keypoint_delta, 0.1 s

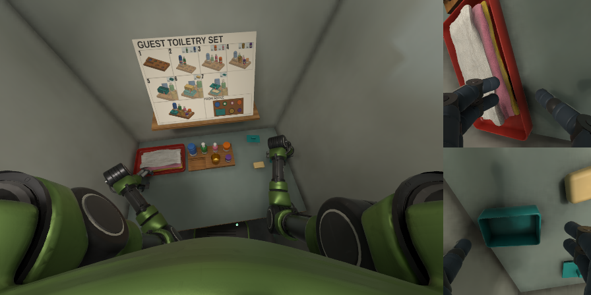R 358 836 415, 6 98 20, -99 4 11, 114, tips 0 -66 146, 12 65 147, -12 65 147. L -416 817 263, 15 85 51, -24 53 -82, 43, tips 0 31 146, 12 -29 146, -12 -30 147. Base. Head 0 60. Camera 1711, 0 87 50, 100 0 0

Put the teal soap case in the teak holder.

R500515505506498499497500500t500498500i500502500m500502500 L500500500499502497501498504t500500500i500500500m500499500 B500500500 E501500
